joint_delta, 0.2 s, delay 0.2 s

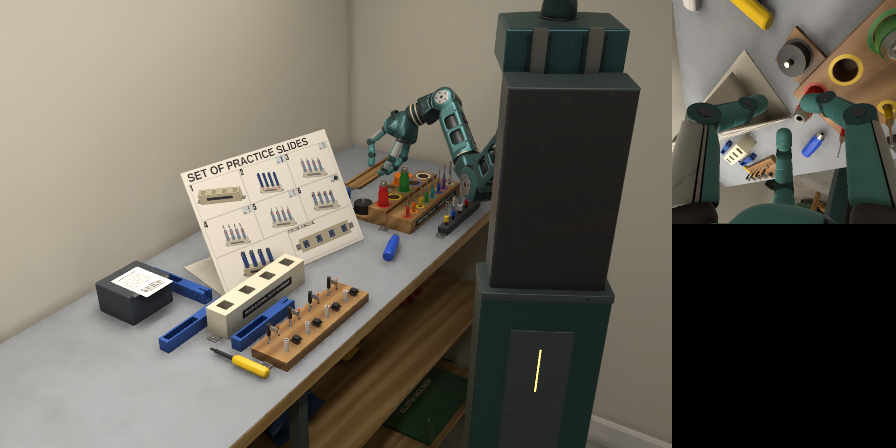R joints -20 34 90 52 -84 155, 504 318 147, -16 46 -88, -42 -83 -36, 39, tips 0 -27 152, 24 14 153, -24 14 152. Torso joints 691. Base. Camera -1316 272 922, 88 8 -46, 8 -100 -2

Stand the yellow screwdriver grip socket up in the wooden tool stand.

R373548376374726345500t500500500i500500499m501500500 B500500500
